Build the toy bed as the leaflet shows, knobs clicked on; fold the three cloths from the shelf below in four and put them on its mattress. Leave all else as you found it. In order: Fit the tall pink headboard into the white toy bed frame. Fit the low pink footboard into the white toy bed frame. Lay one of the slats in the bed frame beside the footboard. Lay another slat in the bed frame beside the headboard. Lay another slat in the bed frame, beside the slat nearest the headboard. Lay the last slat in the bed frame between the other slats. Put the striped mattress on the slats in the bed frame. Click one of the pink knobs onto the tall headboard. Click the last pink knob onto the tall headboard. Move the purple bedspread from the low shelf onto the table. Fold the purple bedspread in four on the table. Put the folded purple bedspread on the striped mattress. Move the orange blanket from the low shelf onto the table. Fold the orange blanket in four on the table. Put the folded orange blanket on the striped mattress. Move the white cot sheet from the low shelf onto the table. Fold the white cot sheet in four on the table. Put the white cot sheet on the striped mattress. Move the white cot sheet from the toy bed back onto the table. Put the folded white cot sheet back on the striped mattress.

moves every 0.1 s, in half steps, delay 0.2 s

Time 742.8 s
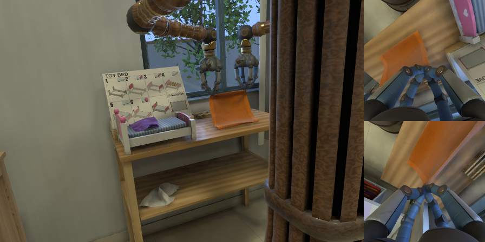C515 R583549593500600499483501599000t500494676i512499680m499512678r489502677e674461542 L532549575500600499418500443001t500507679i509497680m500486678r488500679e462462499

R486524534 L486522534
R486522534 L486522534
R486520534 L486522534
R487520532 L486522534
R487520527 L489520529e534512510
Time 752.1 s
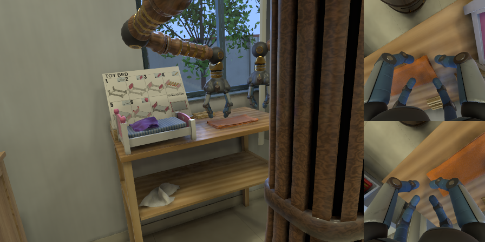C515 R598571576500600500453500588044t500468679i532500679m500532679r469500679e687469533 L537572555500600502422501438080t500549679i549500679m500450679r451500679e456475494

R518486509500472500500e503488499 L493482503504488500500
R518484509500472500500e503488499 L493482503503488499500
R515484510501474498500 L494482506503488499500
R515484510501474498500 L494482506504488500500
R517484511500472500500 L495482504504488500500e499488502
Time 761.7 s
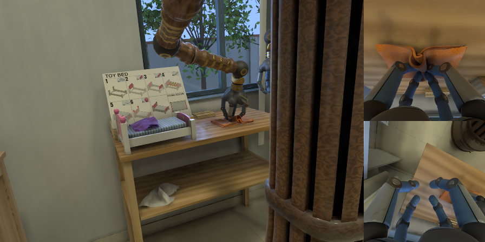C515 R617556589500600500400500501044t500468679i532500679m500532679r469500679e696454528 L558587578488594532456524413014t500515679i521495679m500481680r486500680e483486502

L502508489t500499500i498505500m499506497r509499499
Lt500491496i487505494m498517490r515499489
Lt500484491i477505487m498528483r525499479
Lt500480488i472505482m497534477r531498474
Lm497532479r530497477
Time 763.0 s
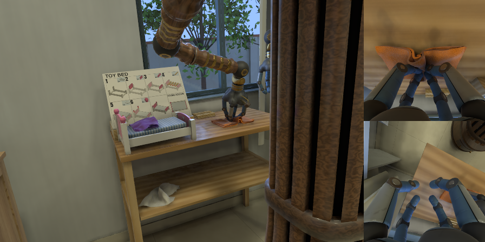C515 R617556589500600500400500501044t500468679i532500679m500532679r469500679e696454528 L558587577488594532456524413007t500512678i514494676m503486679r491503680e483486502

L499484497
L499478497
L499476497
L499478497
L498478499
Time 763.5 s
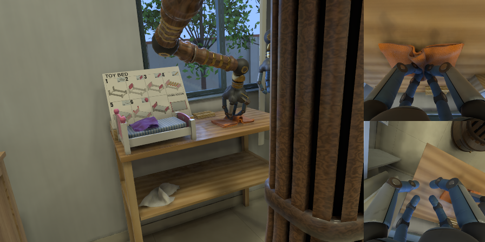C515 R617556590500600500400500501044t500468679i532500679m500532679r469500679e696454527 L558584577488594532456524413007t500513678i514494676m503486679r491503680e482485502

L498478499
L499480497e502488504
L499484497e502486504
L499488497
L499492497
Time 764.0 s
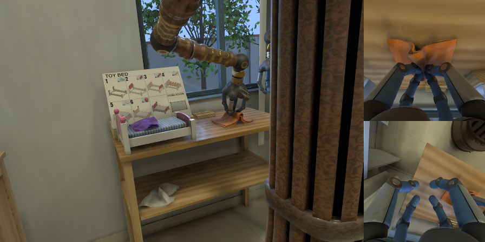C515 R617556590500600500400500501044t500468679i532500679m500532679r469500679e696454527 L559578577488594532456524413007t500513678i514494676m503486679r491503680e481482503

L499494497
hold
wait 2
L498492499
L498484499
L499476497
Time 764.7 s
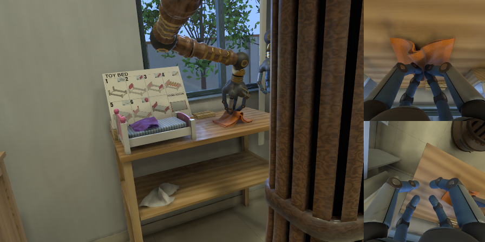C515 R617556590500600500400500501044t500468679i532500679m500532679r469500679e696454527 L559577577488594532456524413007t500513678i514494676m503486679r491503680e481480503

L499470497
L499462497
L499456497
L498454496e500478504
L496456495e493472503
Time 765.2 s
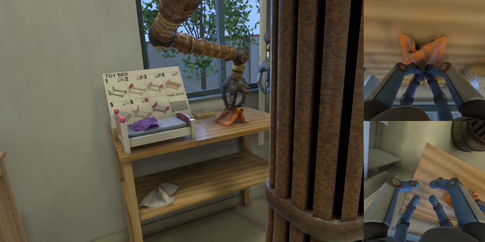C515 R617556590500600500400500501044t500468679i532500679m500532679r469500679e696454527 L559570577488594532456524413007t500513678i514494676m503486679r491503680e479477503

L493458493
L489462491
L485462486
L482464484
L480468480
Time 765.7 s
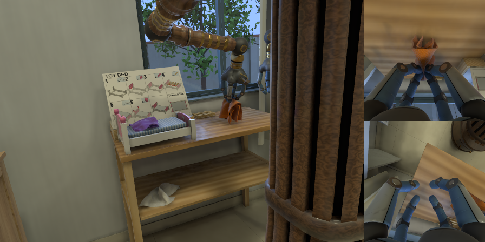C515 R617556590500600500400500501044t500468679i532500679m500532679r469500679e696454527 L557559576488594532456524414007t500513678i514494676m503486679r491503680e476471504

L476472478e474480493
L473472476
L470472476
L471474474
L471474474
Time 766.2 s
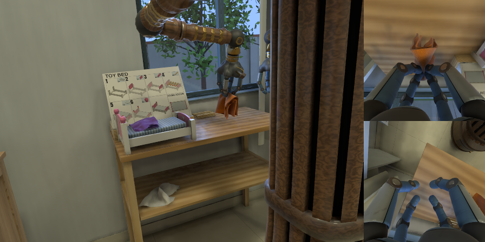C515 R617556590500600500400500501044t500468679i532500679m500532679r469500679e696454527 L551551571488594532456524414007t500513678i514494676m503486679r491503680e468465501

L471474474
L471476474
L475478477e479488489
L480482480e482486491
L484486485
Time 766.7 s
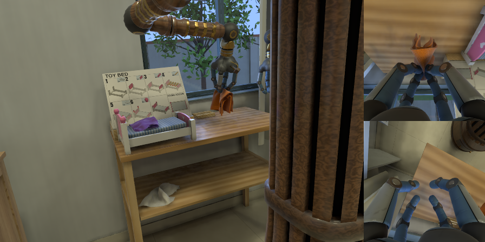C515 R617556589500600500400500501044t500468679i532500679m500532679r469500679e696454527 L544544565489594532456524414007t500513678i514494676m503486679r491503680e458462497

L489490488
hold
hold
hold
hold
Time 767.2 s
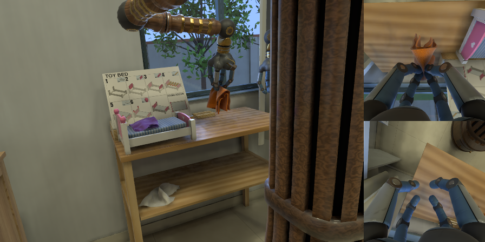C515 R617556590500600500400500501044t500468679i532500679m500532679r469500679e696454527 L540541561488594532456524413007t500513678i514494676m503486679r491503680e454459495

hold
hold
hold
hold
hold
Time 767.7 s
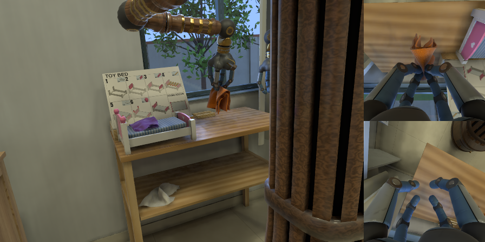C515 R617556590500600500400500501044t500468679i532500679m500532679r469500679e696454527 L540541561488594532456524413007t500513678i514494676m503486679r491503680e454459495

hold
hold
L493496496500504500500
L487494494500508500500
L480492494501512498500
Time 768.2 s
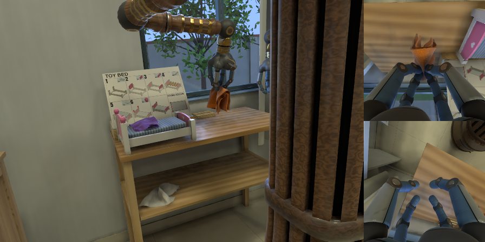C515 R617556590500600500400500501044t500468679i532500679m500532679r469500679e696454527 L540541561488594532456524413007t500513678i514494676m503486679r491503680e454459495

L475490494501516498500
L469488492500520500500
L466486490500522500500
L463486491500524500500e457484470
L463486491500524500500
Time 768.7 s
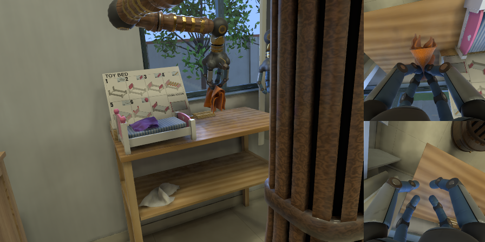C515 R617556589500600500400500501044t500468679i532500679m500532679r469500679e696454527 L535539560493594533445524420007t500513678i514494676m502486679r491503680e447458491

L462484492500524500500
L463484491500524500500
L463486491501524498500
L462486492501524498500e464492467
L462486492500524500500e469486466
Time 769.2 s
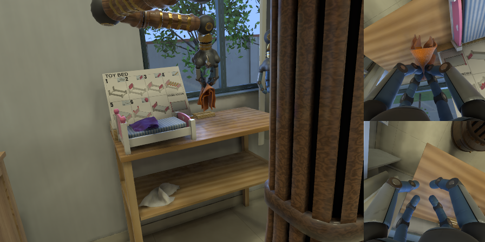C515 R617556590500600500400500501044t500468679i532500679m500532679r469500679e696455527 L524535558501594534427524436007t500513678i513494675m502486679r491503680e436454482

L463488491498524499500
L463488491498524499500
L462484492500524500500
L462488490500524500500
L463492488500524500500
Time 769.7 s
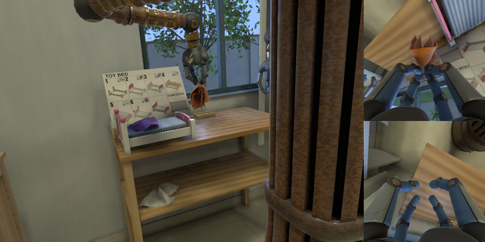C515 R617556590500600500400500501044t500468679i532500679m500532679r469500679e696454527 L514532557509594533414524455007t500513678i513494675m501486680r491503680e426452472

L462494490500526500500e476500468
L462496490501526498500e479500470
L460498489501524498500
L461500487500524500500
L461502487500524500500
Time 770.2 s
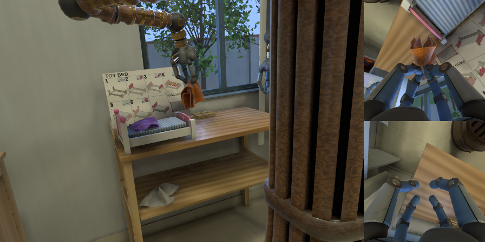C515 R617556590500600500400500501044t500468679i532500679m500532679r469500679e696454527 L504530554517594530406524477008t500513678i512493675m501486680r491503680e418451462

L460500489500524500500
L460500489500524500500
L460498489500524500500
L460500489500524500500e488508478
L462500490500524500500e490504482
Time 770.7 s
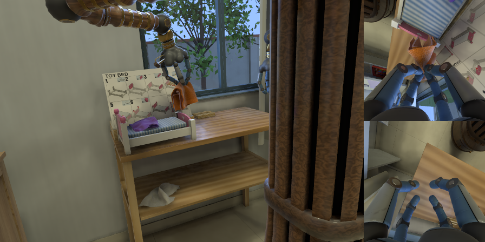C515 R617556589500600500400500501044t500468679i532500679m500532679r469500679e696454527 L494531551523594525403524499008t500513678i512493675m500485680r491503680e413453453

L463500488498524499500
L461500487498524499500
L460500489500524500500
L460500489500524500500
L462500490500524500500
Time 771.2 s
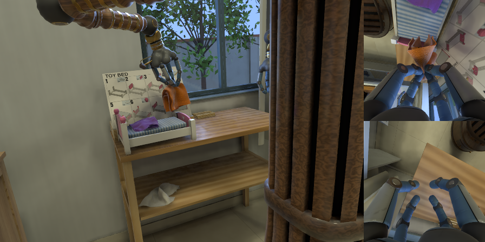C515 R617556589500600500400500501044t500468679i532500679m500532679r469500679e696454527 L484531549528594519405525519008t500513678i511493675m500485680r491503679e409455447

L464502489502524501500m500532478e497504493
L470506491503522502500e497502493
L475510491507516504500e496510491
L485516493513508506500
L494522494519504507500
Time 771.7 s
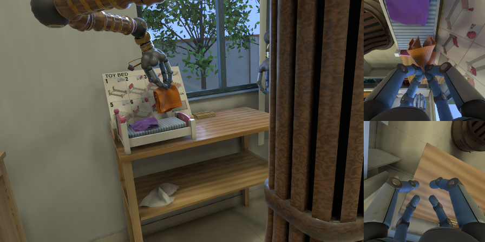C515 R617556589500600500400500501044t500468679i532500679m500532679r469500679e696454527 L474532546532594514412524541008t500513678i511493674m500485680r491503679e407458442

L499524494523500508500
L499524494523500508500
L500522496521500508500
L502518497517500506500
L500514496514500504500e496514483
